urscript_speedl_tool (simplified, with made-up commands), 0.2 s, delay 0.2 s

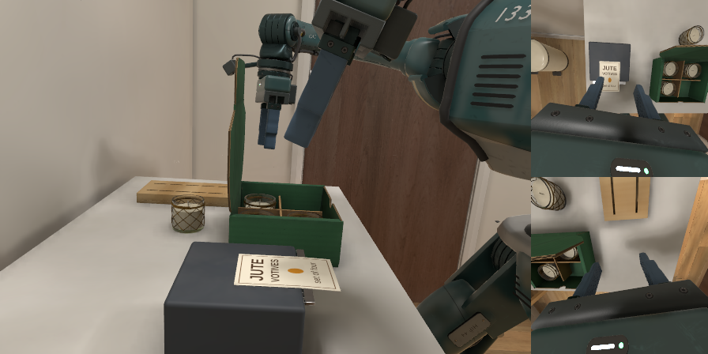R 8 116 764, -6 99 -8, -16 7 98, 68. L 36 37 344, -34 94 7, 19 -1 98, 53. Base. Camera 243, 1 24 97, 100 -5 0

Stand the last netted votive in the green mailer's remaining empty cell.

right: speedl(in_tool([0.197, -0.022, 0.013, 0.00, -0.33, 0.87]), a=5)
right: rq_move(98)
left: speedl(in_tool([0.000, 0.000, 0.000, 0.00, 0.00, 0.00]), a=5)
left: rq_move(131)
set_base([0.000, 0.000, 0.00])
